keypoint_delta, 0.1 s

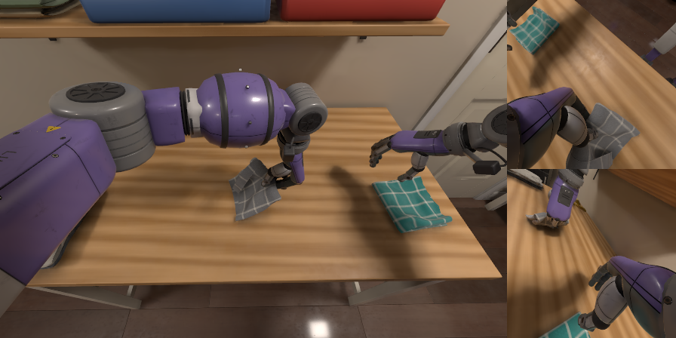R 342 414 328, -1 100 1, -71 -2 70, 54, tips 15 12 124, 21 82 125, 4 82 125, -12 82 121. L 36 436 296, -65 76 5, -75 -65 6, 0, tips 15 -41 123, 16 -56 126, 3 -53 124, -12 -49 122. Base. Head 0 52. Camera 1317, 0 78 62, 100 0 0

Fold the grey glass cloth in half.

R500500500497500503503500497t500499500i500501500m500500499r500499501 L517512499491490502490492502t504476489i503519492m501506497r500500500 B500500500
